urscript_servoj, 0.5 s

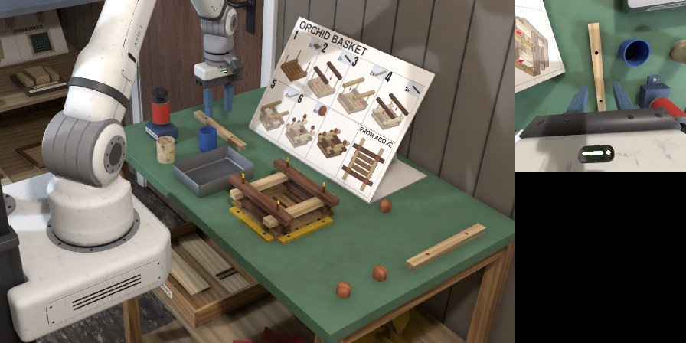R joints -32 37 100 0 43 123, 524 291 68, -1 -1 -100, -100 1 1, 45. Torso joints 492. Base. Camera -320 -975 828, 52 68 -53, 81 -59 3
servoj([-0.5616, 0.6471, 1.7535, -0.0040, 0.7488, 2.1447])
rq_move(151)
set_torso([0.492])
set_base([0.000, 0.000, 0.0000])

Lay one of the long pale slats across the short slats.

servoj([-0.5620, 0.6774, 1.7469, -0.0004, 0.7191, 2.1421])
